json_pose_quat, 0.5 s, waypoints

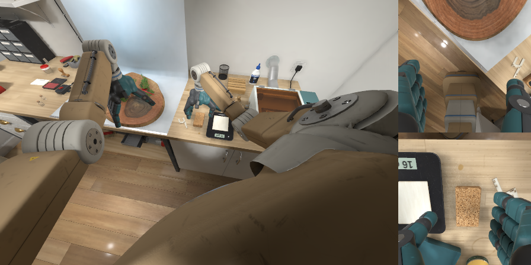R 550 -379 92, -2 0 -100, 71 71 -1, 105, tips 0 -67 180, 43 64 184, 14 64 184, -14 64 184, -43 64 184. L 649 -43 231, 0 0 -100, 0 -100 0, 156, tips 0 97 180, 43 -93 183, 14 -93 183, -14 -93 183, -43 -93 183. Camera 82 -45 711, 46 -32 -83, -57 -82 0
{"right": {"position": [0.550, -0.379, 0.092], "rotation": [0.008, -0.384, -0.923, 0.001], "gripper": 0.105, "thumb": [0.000, -0.067, 0.180], "index": [0.043, 0.064, 0.184], "middle": [0.014, 0.064, 0.184], "ring": [-0.014, 0.064, 0.184], "little": [-0.043, 0.064, 0.184]}, "left": {"position": [0.649, -0.043, 0.231], "rotation": [0.001, -1.000, -0.002, 0.001], "gripper": 0.156, "thumb": [0.000, 0.097, 0.180], "index": [0.043, -0.093, 0.183], "middle": [0.014, -0.093, 0.183], "ring": [-0.014, -0.093, 0.183], "little": [-0.043, -0.093, 0.183]}}

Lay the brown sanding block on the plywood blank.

{"right": {"position": [0.560, -0.373, 0.092], "rotation": [0.004, -0.384, -0.923, 0.001], "gripper": 0.106, "thumb": [0.000, -0.068, 0.180], "index": [0.043, 0.063, 0.184]}, "left": {"position": [0.649, -0.043, 0.230]}}
